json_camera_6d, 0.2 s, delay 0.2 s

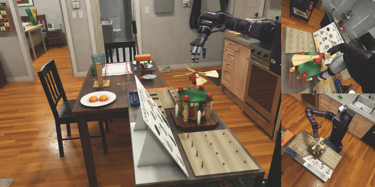R 286 -170 1085, 4 92 40, -65 33 -69, 75, tips 13 -4 105, 20 83 106, 5 83 106, -8 34 55, -18 34 49. Base. Camera 617, -5 -91 -40
{"arm": {"position": [0.286, -0.170, 1.085], "rotation": [0.760, 0.226, -0.609, -0.648, 0.328, -0.687], "gripper": 0.075, "thumb": [0.013, -0.004, 0.105], "index": [0.020, 0.083, 0.106], "middle": [0.005, 0.083, 0.106], "ring": [-0.008, 0.034, 0.055], "little": [-0.018, 0.034, 0.049]}, "base": [0.000, 0.000, 0.000]}

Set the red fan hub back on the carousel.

{"arm": {"position": [0.334, -0.227, 1.134], "rotation": [0.761, 0.224, -0.609, -0.647, 0.333, -0.686], "gripper": 0.075, "thumb": [0.013, -0.004, 0.105], "index": [0.020, 0.083, 0.106], "middle": [0.005, 0.084, 0.105], "ring": [-0.008, 0.035, 0.055], "little": [-0.018, 0.034, 0.049]}, "base": [0.000, 0.000, 0.000]}
